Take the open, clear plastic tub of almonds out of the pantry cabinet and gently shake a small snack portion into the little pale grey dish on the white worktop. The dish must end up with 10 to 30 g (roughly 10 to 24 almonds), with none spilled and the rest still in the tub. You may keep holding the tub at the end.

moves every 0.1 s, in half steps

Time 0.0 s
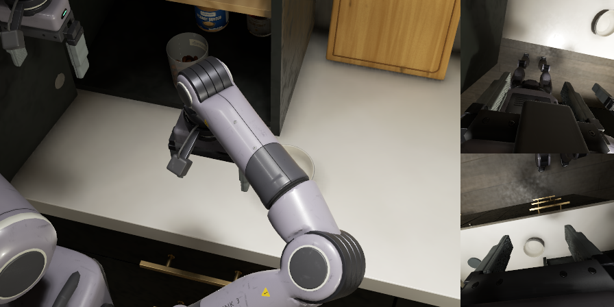C553 R489744426500600500404500527094e526705365 L428711457500600500596500472094e372691427

hold
R500506500 L500506500e500506500
R500520500e500520500 L500520500e500520500
R500536500e500536500 L500536500e500534500
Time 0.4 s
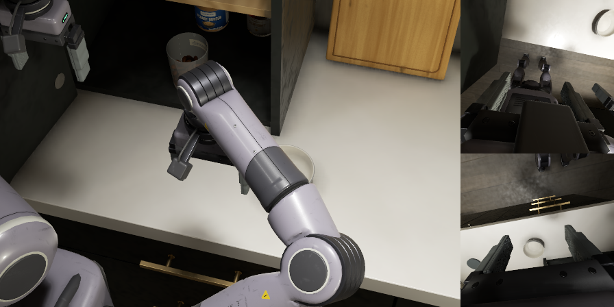C553 R489747426500600500404500528094e526706365 L428714457500600500596500472094e372693427

R500546500e501544501 L500546500e496542501
R500550500e503546500 L500550500e494542503
R500544500e500542500 L500546500e497542500
R500532500e497538500 L500532500e508542497
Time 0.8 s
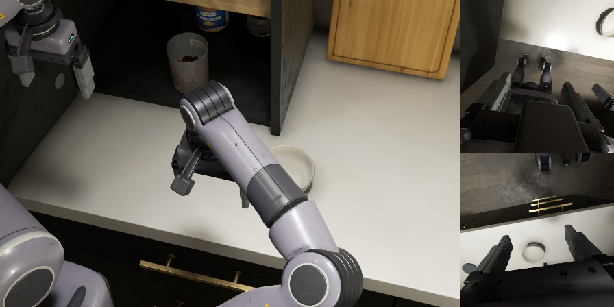C553 R489757426500600500404500528094e526716365 L428724457500600500596500472094e371702428

R500514500 Le508526497
L500502500
hold
hold
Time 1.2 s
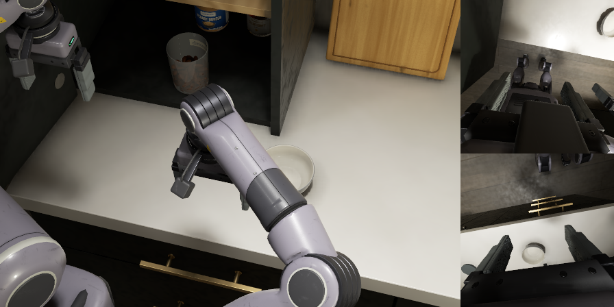C553 R489758426500600500404500527094e526718365 L428725457500600500596500472094e372705427

hold
R496506510500506506500
R491512523500514511500
R486522542499526521500
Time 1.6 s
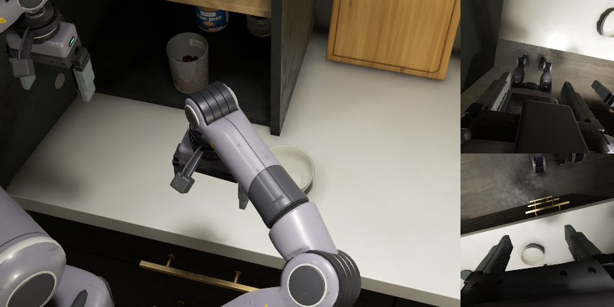C553 R488759428496600500405496532094e526719367 L428725457500600500596500472094e372705427

R481530558500536531500
R477534568500542537500
R477536573501544538500e507522527
R476536575503544540500e507522524
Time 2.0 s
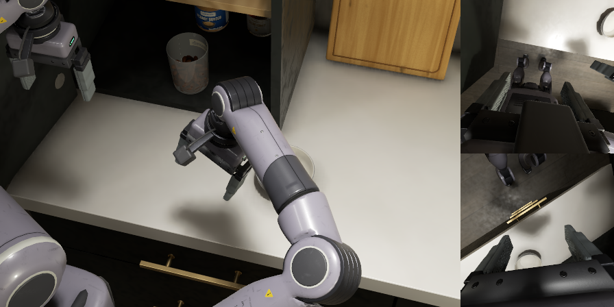C553 R483767444469595505425472560094e527723373 L428725457500600500596500472094e372705427

R477534576504544541500e510528521
R477534576504544541500e513532521
R477532576505544540500e513534521
R478530578505544540500e513534518
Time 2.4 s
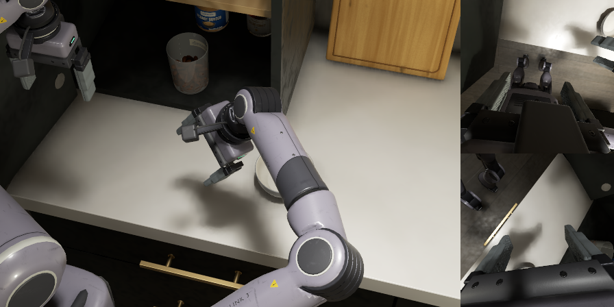C553 R478774460447582521459453578094e529729378 L428725457500600500596500472094e372705427

R480530576505544540500e510534518
R481530578507544541500e508534517
R483530576507546541500
R484528575507546538500
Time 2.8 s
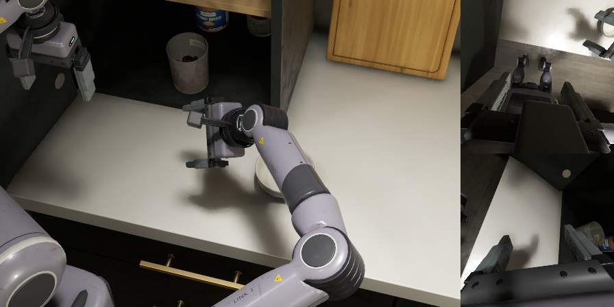C553 R475780474437566541496445583094e531736383 L428725457500600500596500472094e372705427

R486526573507546538500
R487526572507546538500
R488526571507546538500
R488524571507546538500
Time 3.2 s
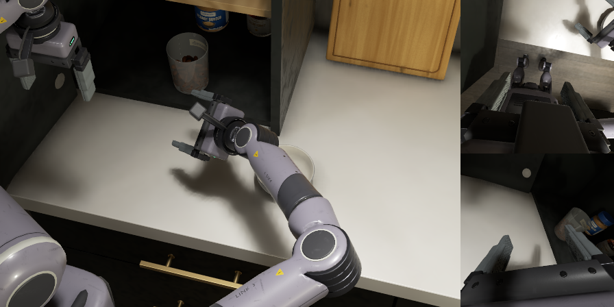C553 R472786491440544567543447573094e531744388 L428725457500600500596500472094e372705427

R490524569507546538500
R493524566507546538500
R496524564506546537500
R496524561506546537500
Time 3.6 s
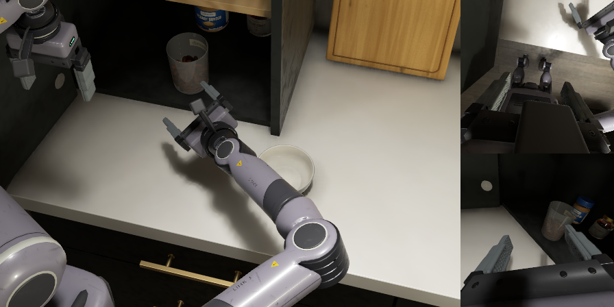C553 R471792505456527586577461551094e529753396 L428725457500600500596500472094e372705427

R494522559506548537500
R497524557504548535500
R498522555504548535500e456556549
R498522552504546535500e452554548
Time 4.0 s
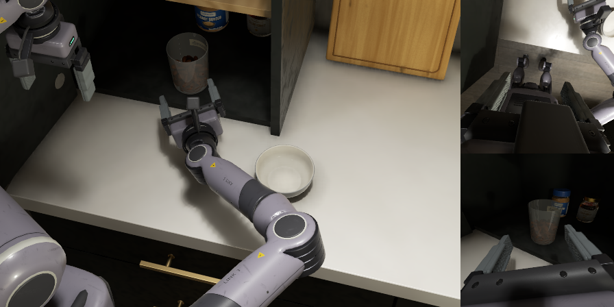C553 R471797517483516597597484520094e521764406 L428725457500600500596500472094e372705427

R498522547503542534500e449548542
R498514533503532525500 Le497496500
R499510521501522516500
R500506511500510508500
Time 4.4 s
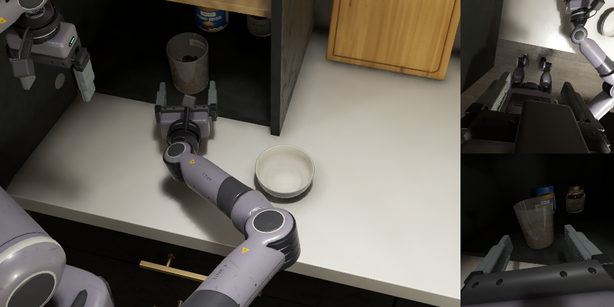C553 R470800524501514599600500499094e512772414 L428725457500600500596500472094e372705427

hold
hold
hold
R499502516
R498506533
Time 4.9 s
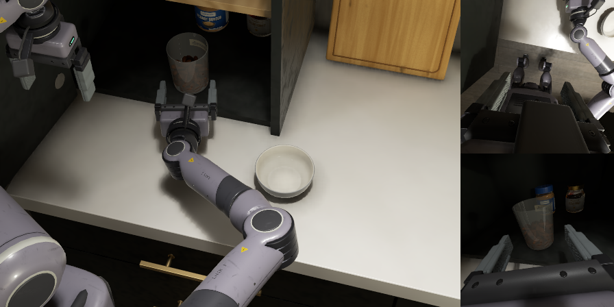C553 R471800524501514599600500499094e511772415 L428725457500600500596500472094e372705427

R496516549
R496526561499500499500
R497530565
R498526564
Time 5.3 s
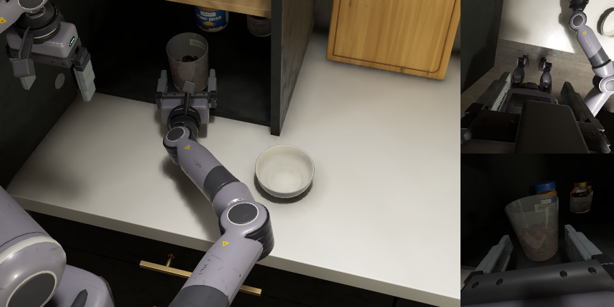C553 R470805537501514599600500499094e500776421 L428725457500600500596500472094e372705427

R500518557
R501508547
R500502531
R500502517
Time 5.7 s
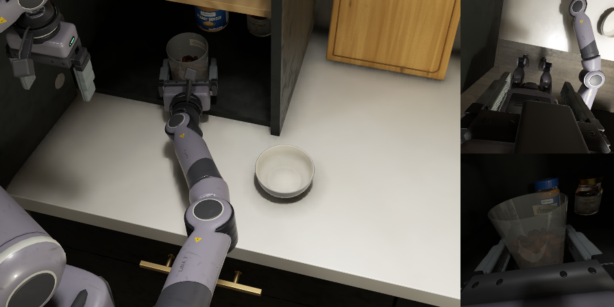C553 R470807547501514599600500499094e485780425 L428725457500600500596500472094e372705427

R500502508
hold
hold
R500500500500500500471
hold
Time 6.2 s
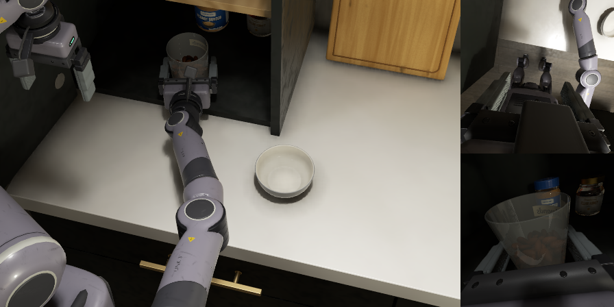C553 R470807548501514599600500499094e483781425 L428725457500600500596500472094e372705427

hold
hold
hold
hold
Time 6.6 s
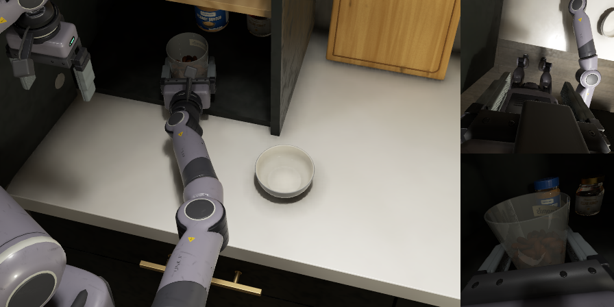C553 R470807548501514599600500499086e483781425 L428725457500600500596500472094e372705427

hold
hold
hold
R501488496
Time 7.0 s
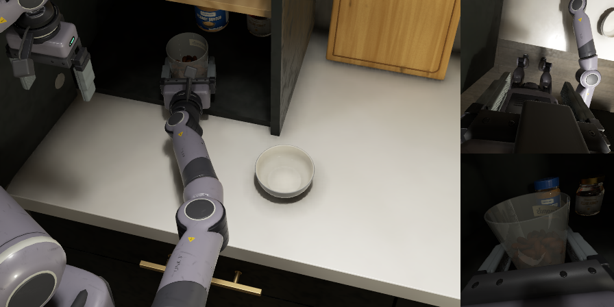C553 R470807548501514599600500499086e483781425 L428725457500600500596500472094e372705427

R503476489503502500500
R510464470503504500500
R514460452500504500500
R531460432500510500500
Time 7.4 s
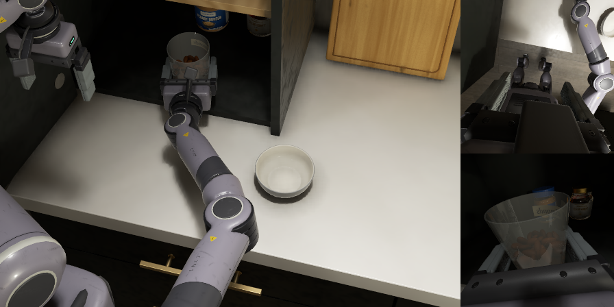C553 R472800541504514599600500496086e495775423 L428725457500600500596500472094e372705427

R544466417500516500500e594460458
R556474411500518497500e585464455
R563478413499520493500
R568486413497522486500
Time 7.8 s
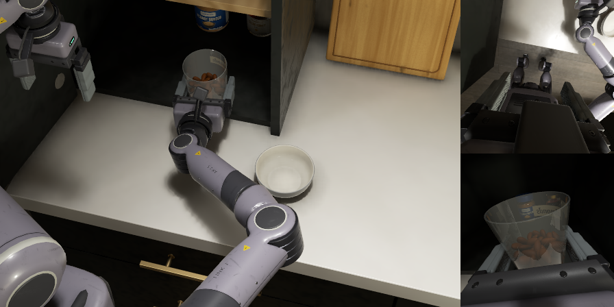C553 R484795522518514597598496482086e513768413 L428725457500600500596500472094e372705427

R572486414497522480500
R574488418496520473500
R575488423493518470500
R577490430490516467500
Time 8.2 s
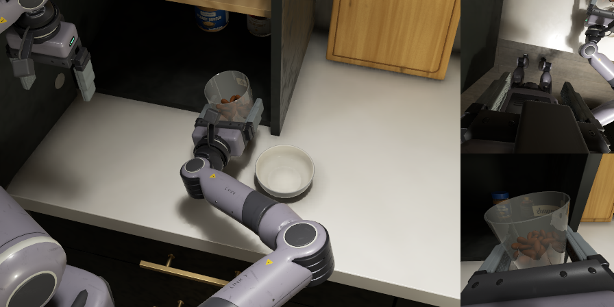C553 R497794506532514594594479471086e525764402 L428725457500600500596500472094e372705427

R578490434489512466500
R578490437487508465500e538476442
R578492440489506463500e537476438
R579492441489502463500
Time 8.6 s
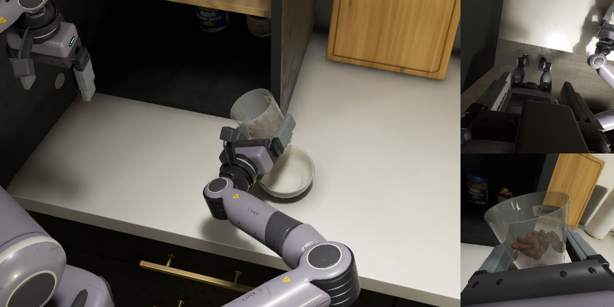C553 R515792491542512590581451469086e533759390 L428725457500600500596500472094e372705427

R582494441487500465500
R585492441487500467500
R586494442487500467500
R584494448490502473500
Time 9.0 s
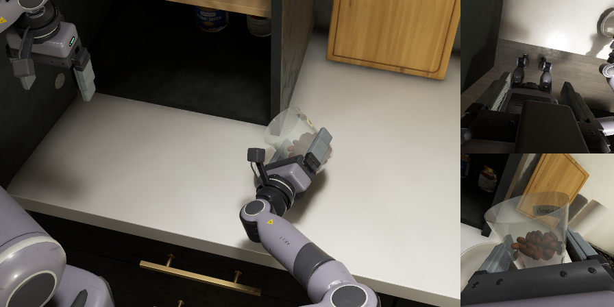C553 R533791478544510589567430475086e540758372 L428725457500600500596500472094e372705427

R575496454493502479500
R554496466494502486500
R535498479497502492500
R517498492
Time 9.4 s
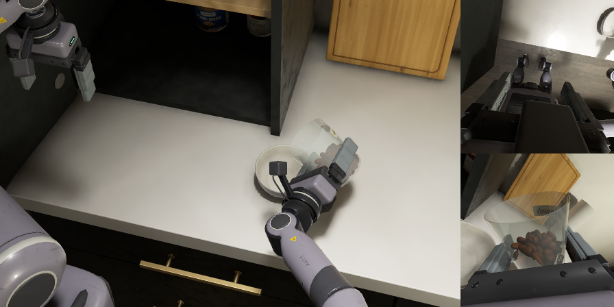C553 R544790472546509588560423476086e542760360 L428725457500600500596500472094e372705427

R507500496
hold
hold
R499498501
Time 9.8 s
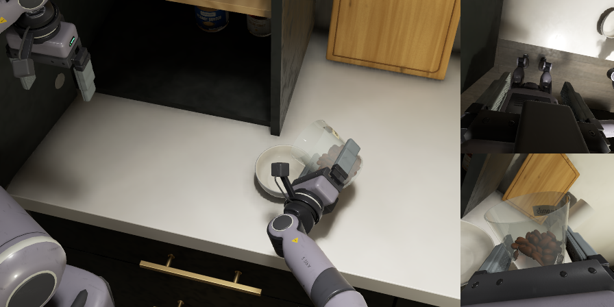C553 R544790472546509588560424476086e542760359 L428725457500600500596500472094e372705427

hold
hold
R499498501
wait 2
R500498500
hold
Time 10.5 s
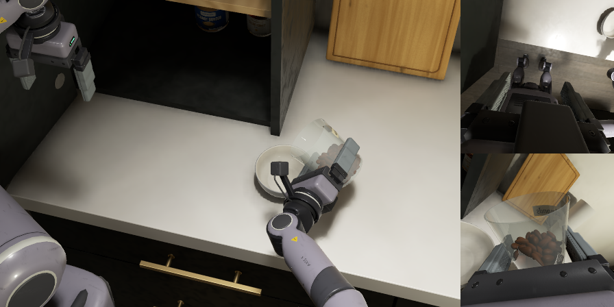C553 R544790472546509588560424476086e542760360 L428725457500600500596500472094e372705427

R500498500499500496500
R500500500496500490500
R500504500493500484500
R501508499492500477500
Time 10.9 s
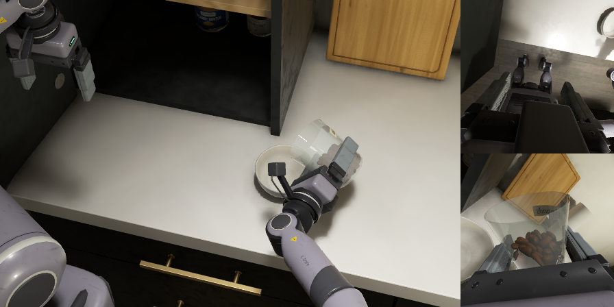C553 R544790472546508588555419479086e542760360 L428725457500600500596500472094e372705427

R501512499490500473500
R501514499489500469500e501514504
R500516500489500469500e500516506
R499514501489500469500
